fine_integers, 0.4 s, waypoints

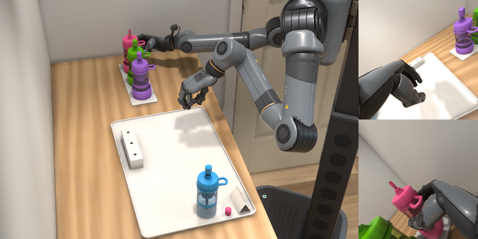R 720 -32 89, 51 82 -25, 85 -53 0, 50, tips 17 12 124, 26 78 125, 6 78 125, -14 43 57. L 370 236 133, 4 -6 -100, -77 -63 1, 24, tips 16 -26 123, 25 -67 124, 6 -67 124, -13 -40 66. Camera -85 1511 1183, 28 -72 -64, -93 -37 0
71995,-3214,8874,-18376,-10170,-14223,4996,1677,1152,12380,2638,7805,12487,560,7791,12460,-1356,4289,5671,36961,23611,13260,28054,-13276,951,2423,1643,-2631,12317,2537,-6729,12445,560,-6680,12438,-1309,-4002,6624

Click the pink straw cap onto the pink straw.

72021,-3231,8910,-18378,-10169,-14225,3554,1944,4184,11841,2641,6449,12254,460,6109,12007,-1337,4202,5664,28626,31107,11260,30907,-4962,1175,2502,1643,-2550,12418,2564,-6720,12447,560,-6663,12432,-1330,-4003,6594
